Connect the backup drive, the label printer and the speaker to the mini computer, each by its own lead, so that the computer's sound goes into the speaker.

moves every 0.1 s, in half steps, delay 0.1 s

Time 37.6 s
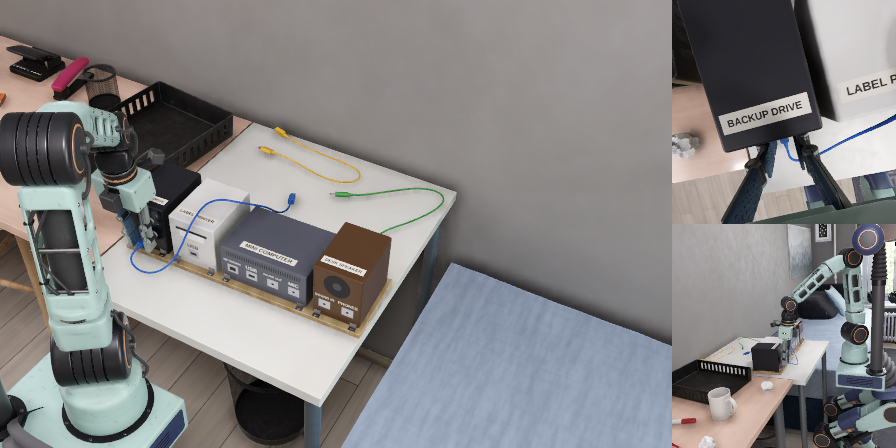C541 R408750516505599511590501457028e411635433

R492472488504498499500
R491456486
R492444488501496502500
R495426489499494503500
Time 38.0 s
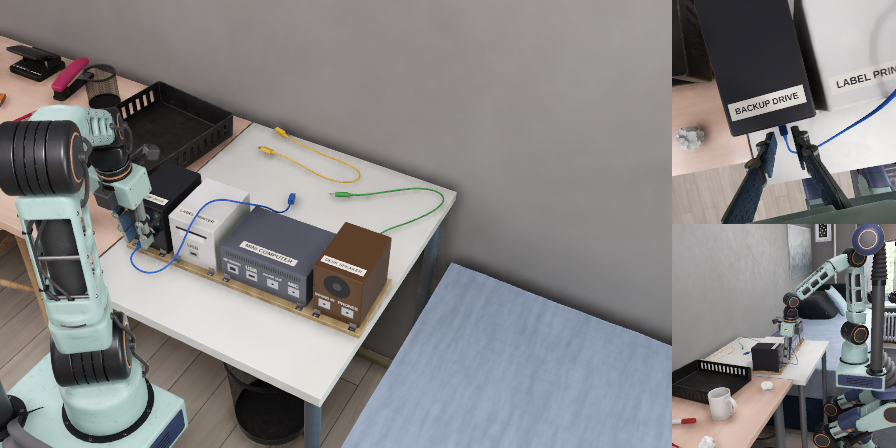C541 R407742514505599513591501458028e413634424

R498416492499494503500
R506412500501492504500
R518418509502488506500
R534432521500488506500
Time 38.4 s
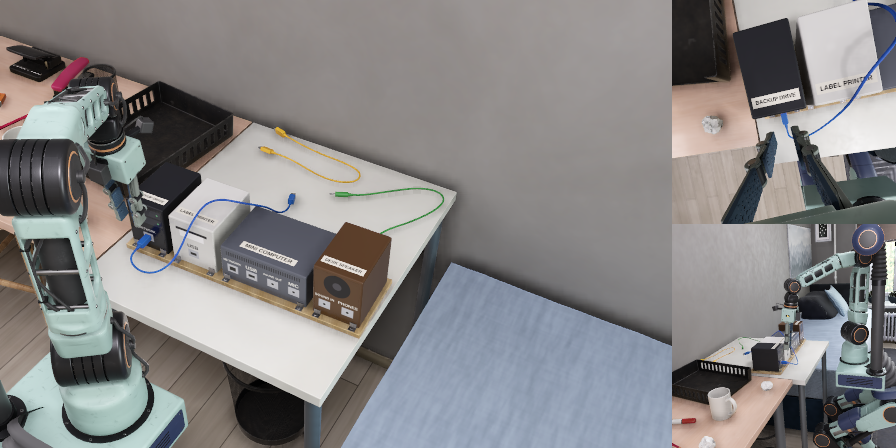C541 R407727513502599514593503463028e414635418

R549452531499490504500
R567472540499490504500
R582486548501488504500
R588498552501488504500
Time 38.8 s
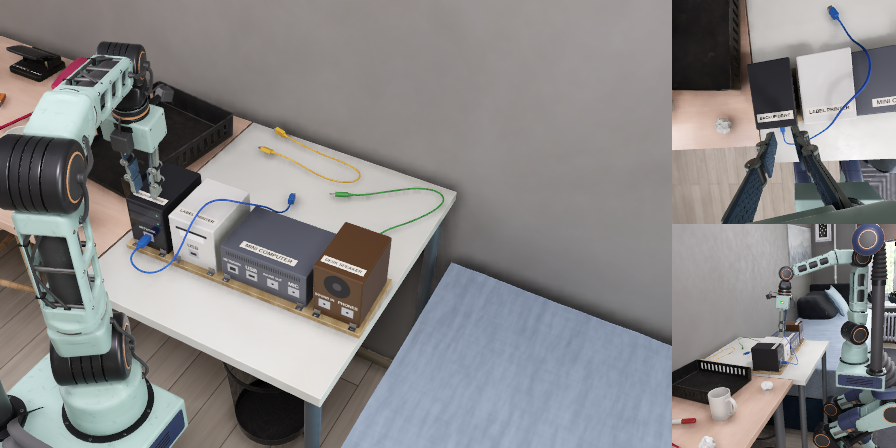C541 R417715519497599514595507471028e414635421

R593500555501488504500
R593502555501490504500
R593502555503490503500
R590510554503488503500
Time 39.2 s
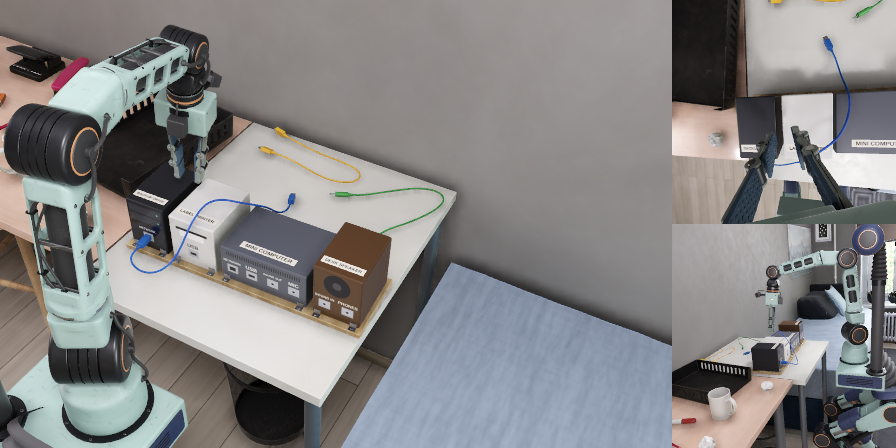C541 R438715532491599514597512480028e415636443

R585518551501488502500
R583532550501490502500
R578544547501490504500
R574554542501490504500
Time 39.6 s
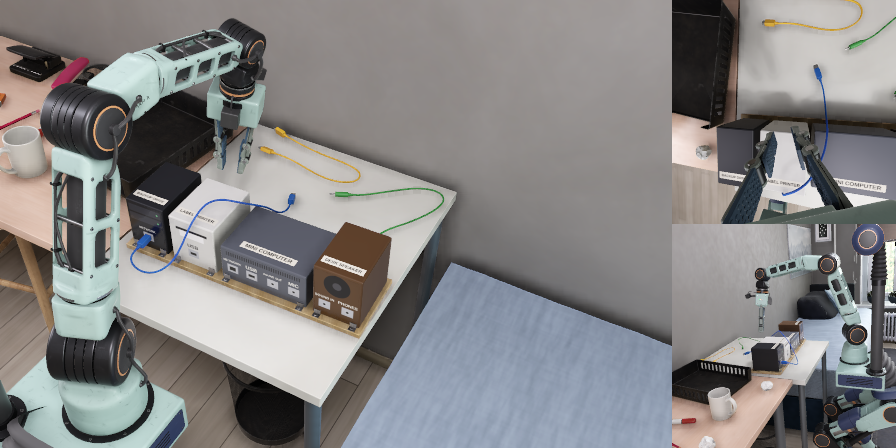C541 R456720543487598513598515489028e421642462

R572564543501488504500
R569570541501488504500
R567572542501490504500
R563568541501490504500
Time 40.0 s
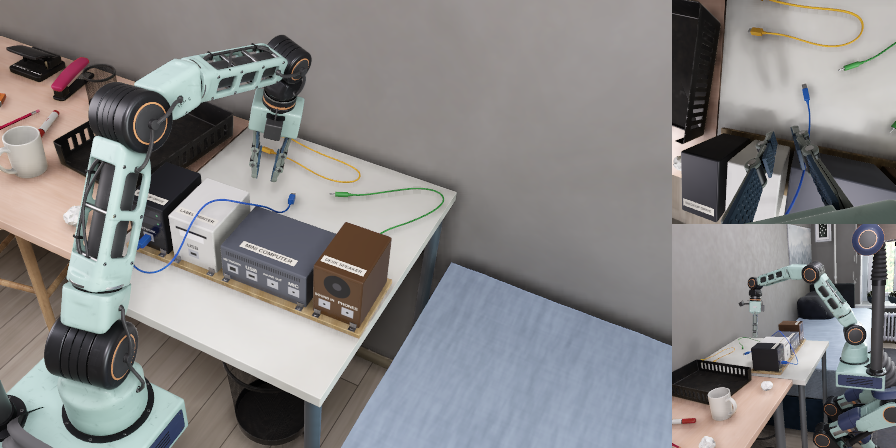C541 R472734553482598511598519498028e433654478

R556562537503490501500
R543554531503494501500e536552541
R531542524501496502500
R518530517
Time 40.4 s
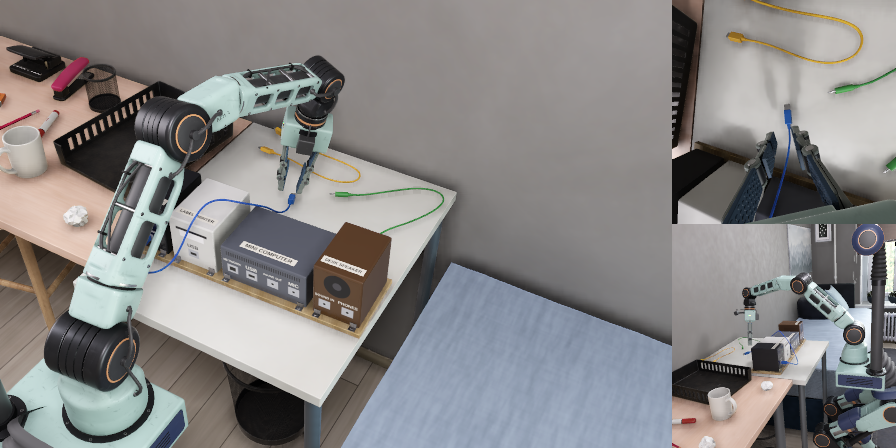C541 R482747560478597510598521503028e442666488

R508520512
R500508506
hold
R500500500
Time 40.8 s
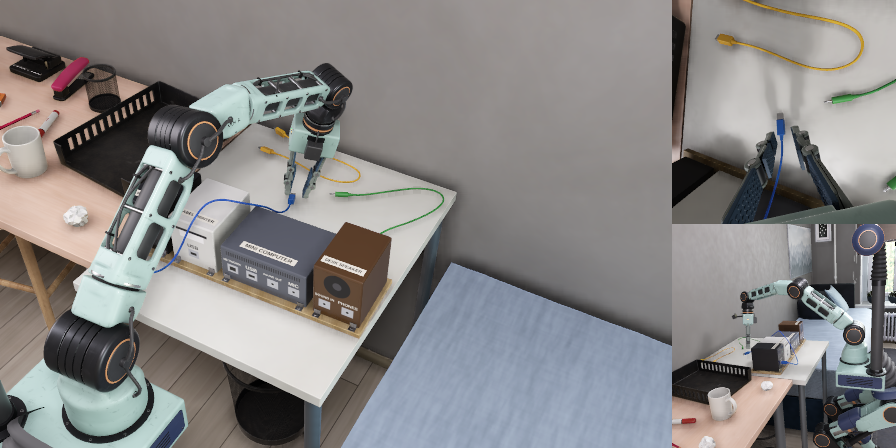C541 R484751562478597509598522504028e443668489

hold
hold
R496504501498502494495
R490508501498506486500
R484512501496510480500
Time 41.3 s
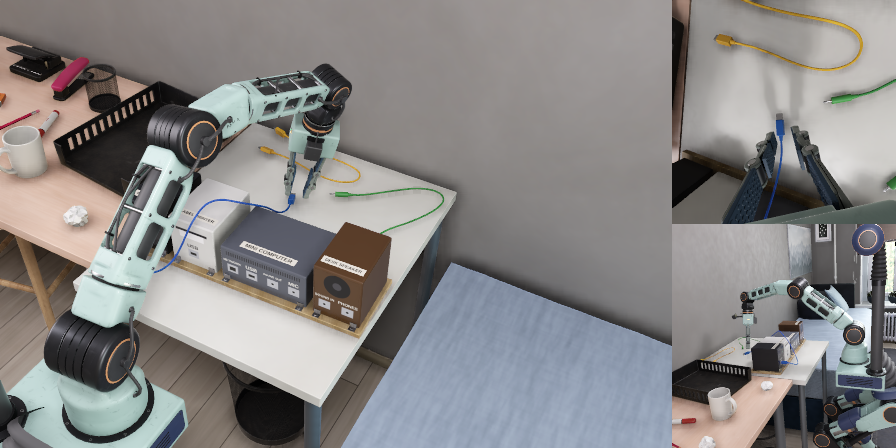C541 R483751563481598509598519503025e440666489

R484512501495514478500
R484518503493514479500
R488520502493510483500
R494520500495506489500
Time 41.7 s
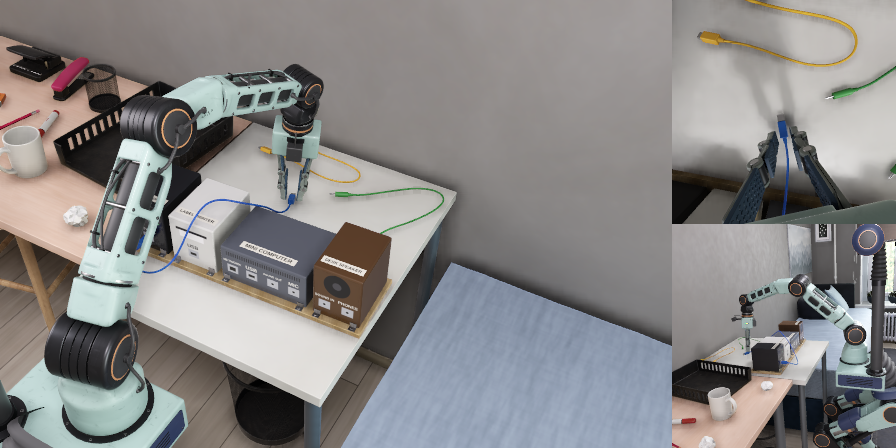C541 R480754563497600507600503493023e430663490

R498514501498504492500
R500508500
R500504500
hold
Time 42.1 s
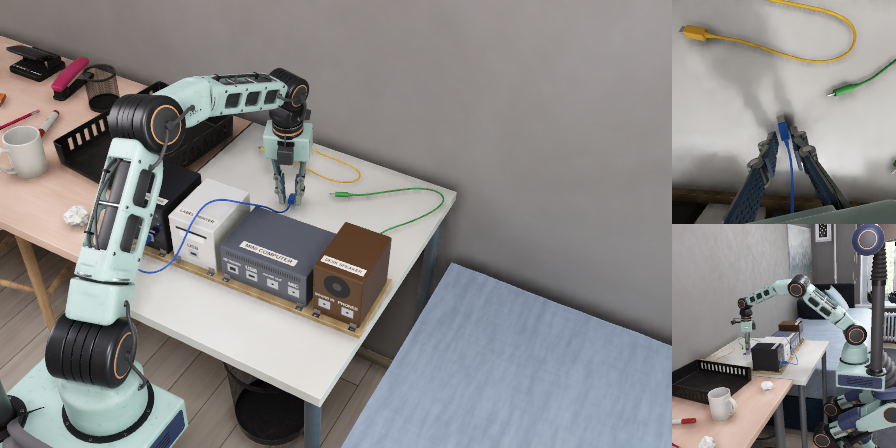C541 R479757563502600505600499491023e429663491

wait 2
R500502500
R501504502
R503508501
R503510503
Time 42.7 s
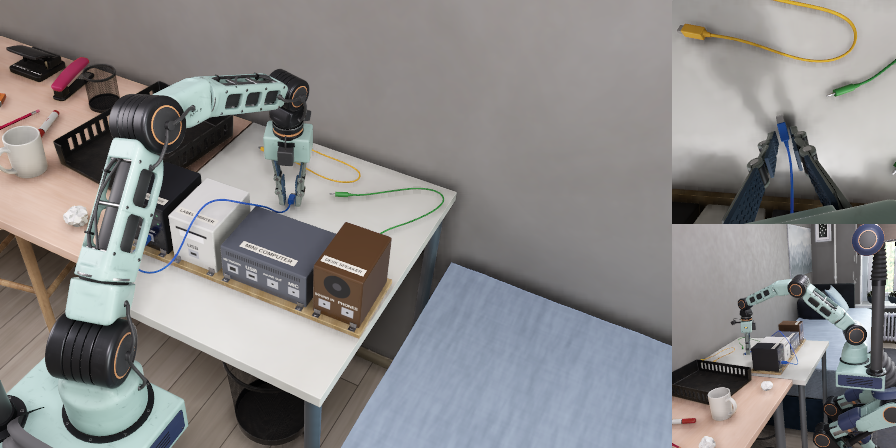C541 R480758563502600505600499491023e429664491

R502510506
R502508506
R500500500
hold
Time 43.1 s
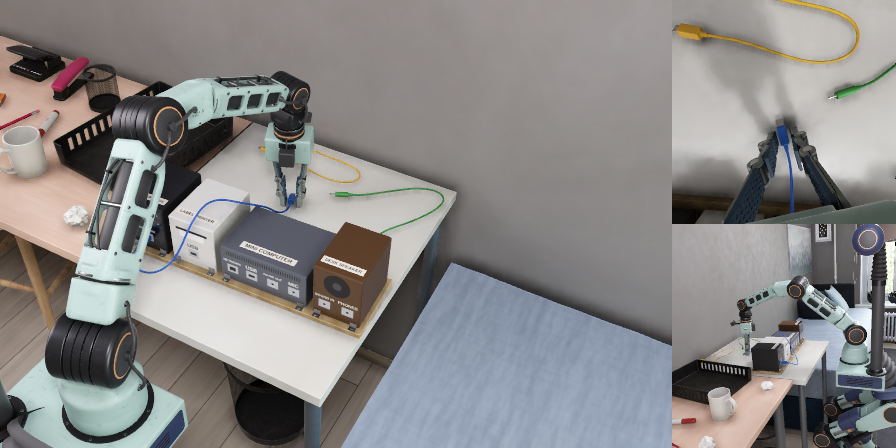C541 R480759564502600505600499491023e429665492

R499500498500500500500
R500500500
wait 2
R500496500
R500492500
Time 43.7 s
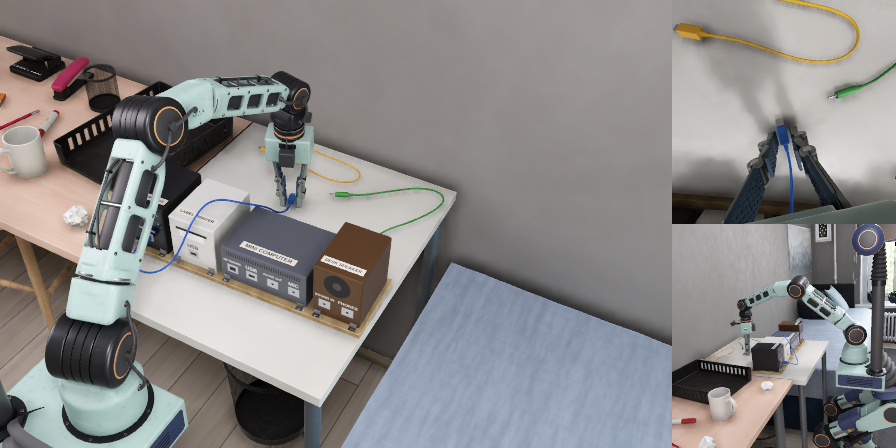C541 R480759564502600505600499491023e429665492

hold
hold
R500500500
hold
R500500500503500501490
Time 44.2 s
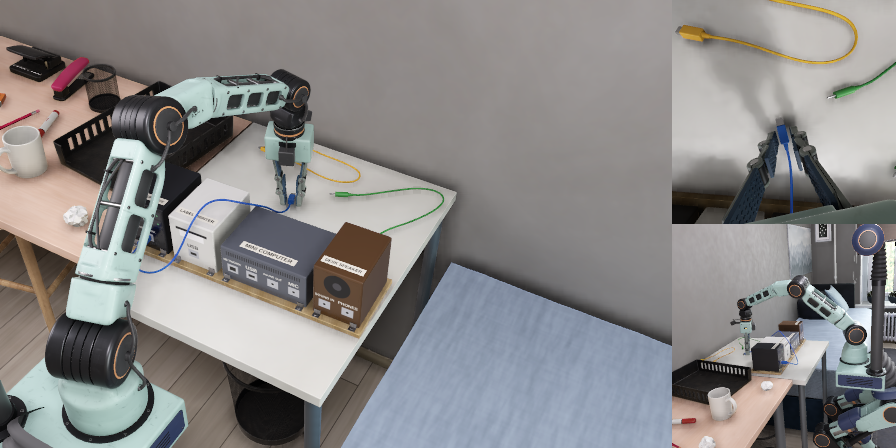C541 R480758564502600505600499491023e429664491

R501504497513498500500
R501508496525498499500
R501508496530500497500
R501510496529500497500
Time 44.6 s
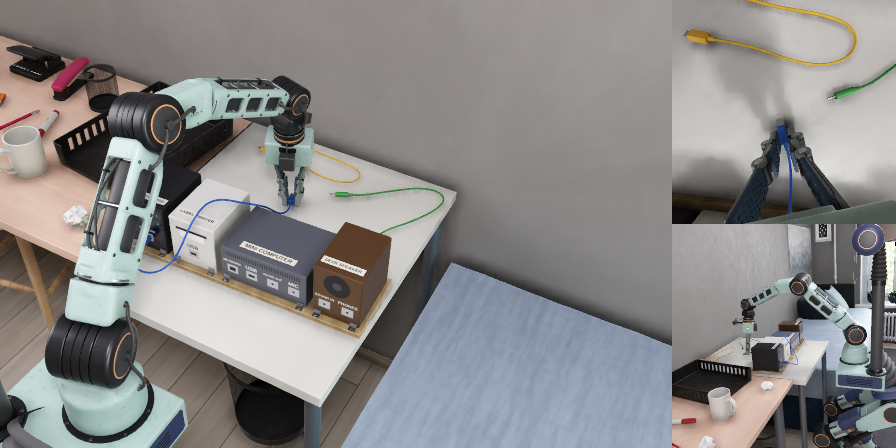C541 R480759563502598518600500492014e429657484

R499510498516500499500
R500512500
hold
hold
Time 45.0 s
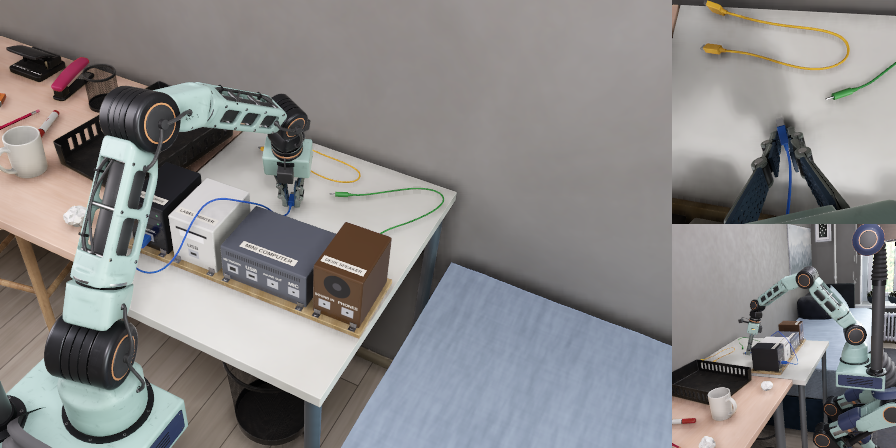C541 R480759563502596529600500492014e429654480

R500500500498500501493
R500486500498500501493
R499466496500500500493
R495450491
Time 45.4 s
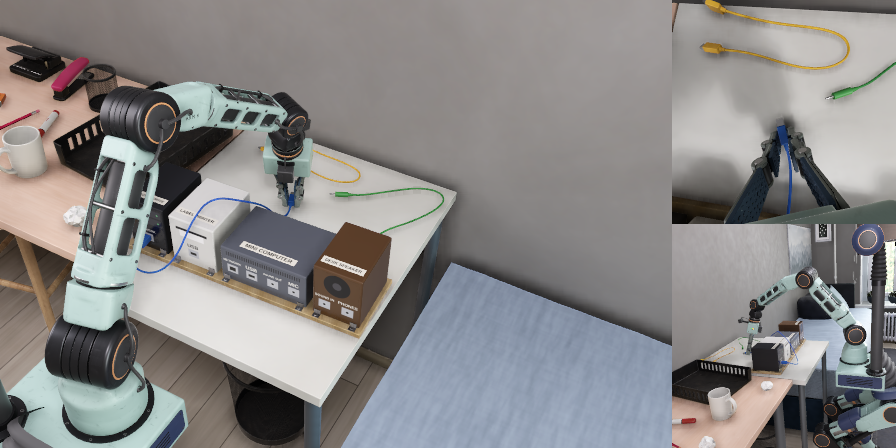C541 R480758563502596528600500492013e429654480

R492442480500502500500
R488436468498504501500
R483434453498506501500
R477432440500508500500
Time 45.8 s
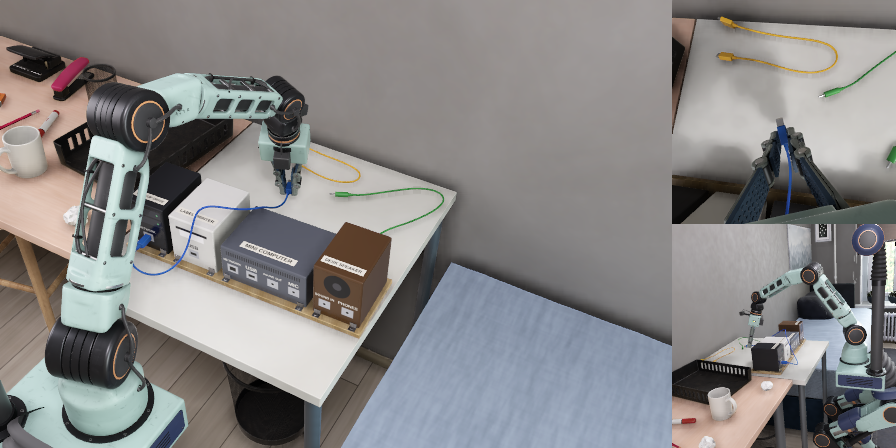C541 R478744557503596528599500490012e425647470

R474432431500508500500
R473432427498508501500
R470436425499508503500
R470440424499508503500
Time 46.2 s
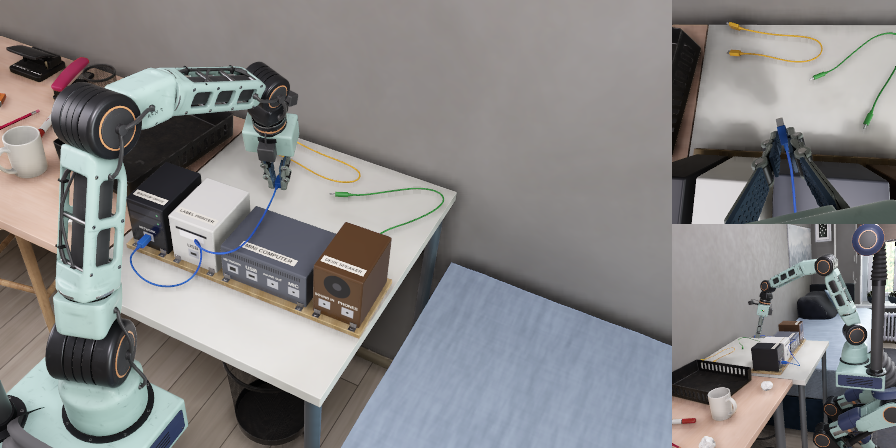C541 R473729542505596528599500484012e419638451

R469448420498508501500
R466460416498508501500
R461472414498508501500
R456482411498510501500
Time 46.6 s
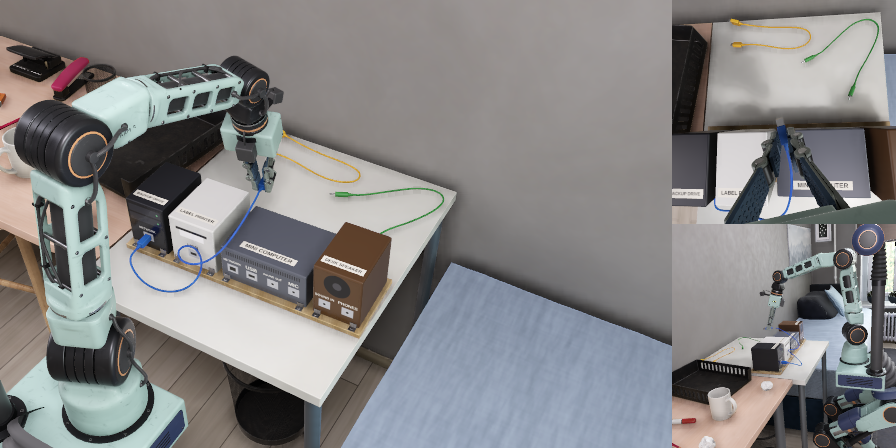C541 R466719524507596528597500477012e416635428

R452492412496510501500
R447498410496508501500e493514389
R445502412498508501500
R447508416499508503500
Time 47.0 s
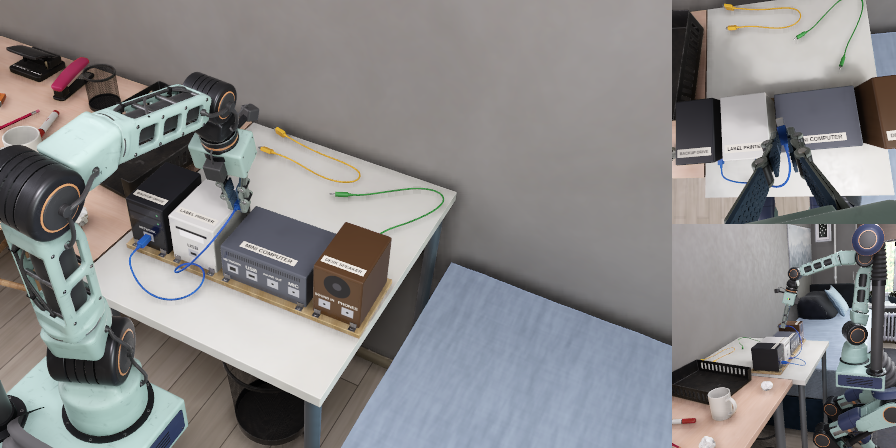C541 R456717505509596527596500471012e413638403

R455520428499508503500
R463536440498508501500
R472556456498510501500
R481572472498510501500
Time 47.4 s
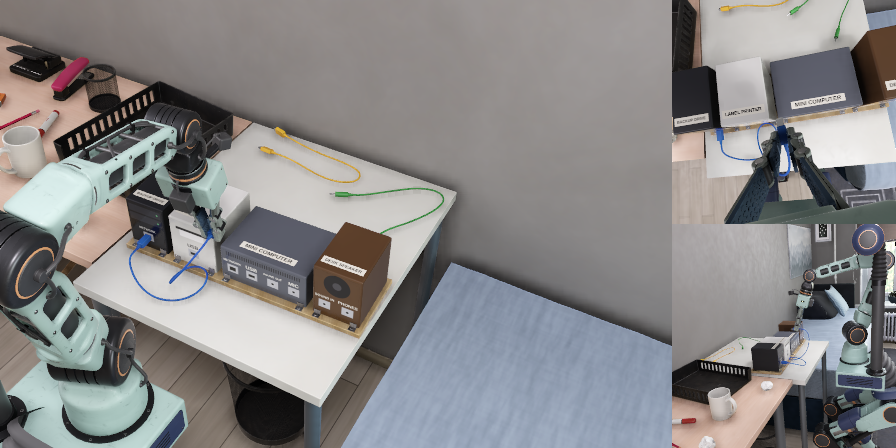C541 R447723490511596527594500465012e409643389

R493578490498508501500
R499582498498506501500
R503572503500506500500
R506556505
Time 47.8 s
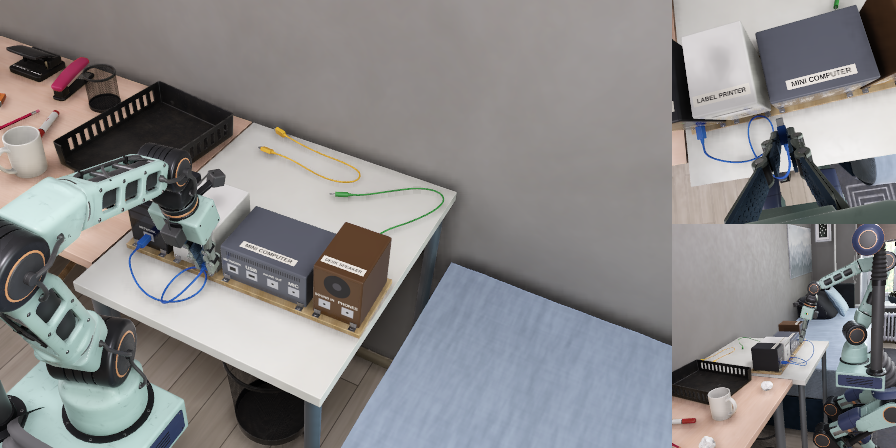C541 R446738488511596525592500460012e408642392

R506534506500502500500
R506520506
R504510505
hold
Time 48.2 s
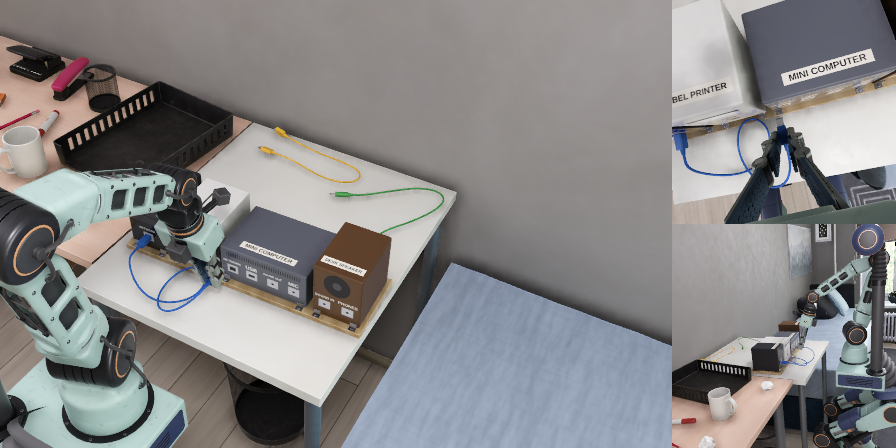C541 R447747489512596525591500458012e409639399

hold
hold
hold
R503500501502500499500
R505500503
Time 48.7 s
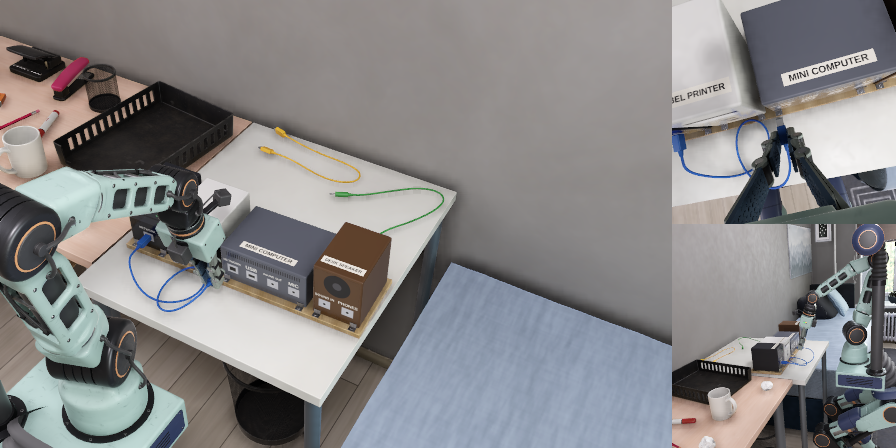C541 R447747489512596525591500458012e410639399

R508502504
R509502503
R509502503
R509500503502500499500
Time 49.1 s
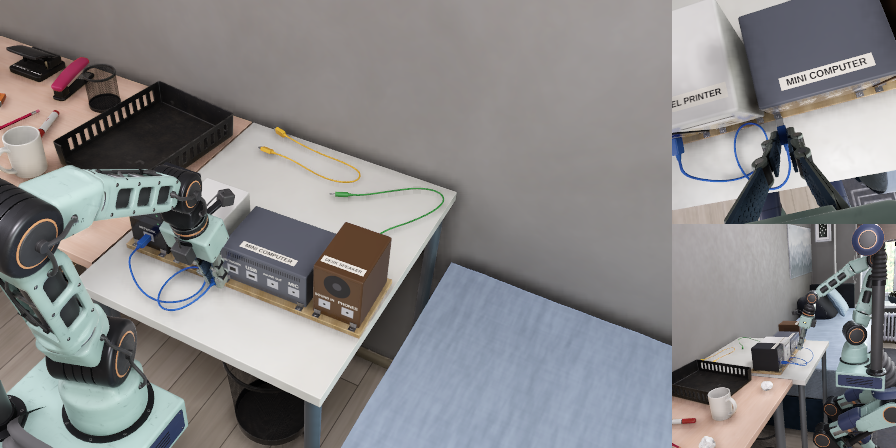C541 R449748490512596526591500458012e410638401

R510500505
R509500503
R508502504
R506504505
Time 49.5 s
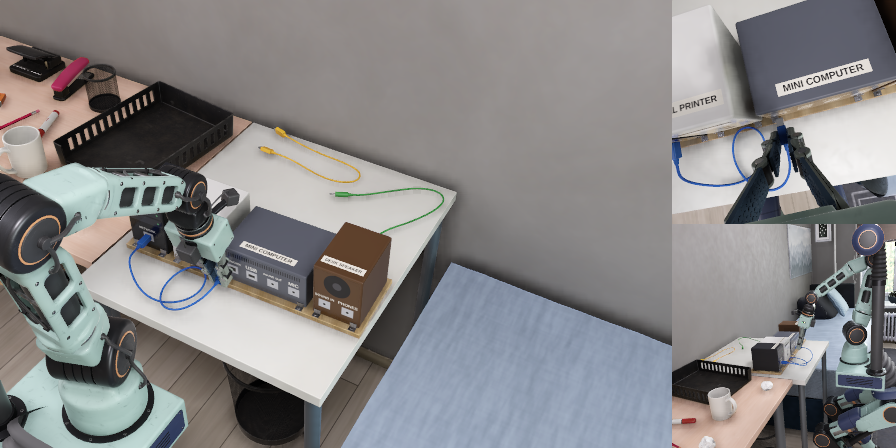C541 R451748491512596527591500458012e411638402

R503506503
R501504504
R501504504
R504504505
